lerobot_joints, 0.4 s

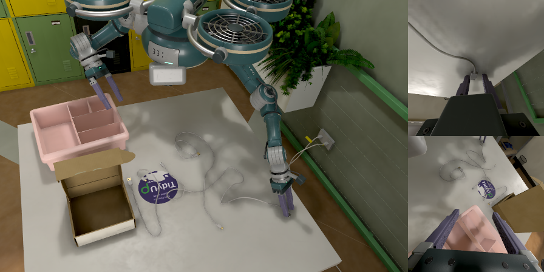R joints 34 43 -16 125 -97 92 -48, 323 -100 960, 21 63 -75, 94 8 33, 80. L joints 37 60 -43 43 -132 50 61, 344 619 766, 22 48 -85, -94 32 -6, 29. Torso joints 509. Camera 1058 471 1762, -66 -19 -72, -38 92 10
{"right_j1.pos": 33.8, "right_j2.pos": 42.7, "right_j3.pos": -16.4, "right_j4.pos": 125.1, "right_j5.pos": -96.8, "right_j6.pos": 91.9, "right_j7.pos": -47.7, "right_grip.pos": 100, "left_j1.pos": 37.0, "left_j2.pos": 60.4, "left_j3.pos": -43.2, "left_j4.pos": 43.4, "left_j5.pos": -132.1, "left_j6.pos": 49.9, "left_j7.pos": 60.7, "left_grip.pos": 36, "t1.pos": 509.4}

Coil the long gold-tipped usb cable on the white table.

{"right_j1.pos": 33.8, "right_j2.pos": 42.7, "right_j3.pos": -16.5, "right_j4.pos": 125.2, "right_j5.pos": -96.8, "right_j6.pos": 91.9, "right_j7.pos": -47.7, "right_grip.pos": 100, "left_j1.pos": 35.5, "left_j2.pos": 63.4, "left_j3.pos": -42.9, "left_j4.pos": 49.1, "left_j5.pos": -131.9, "left_j6.pos": 52.3, "left_j7.pos": 63.4, "left_grip.pos": 37, "t1.pos": 509.4}
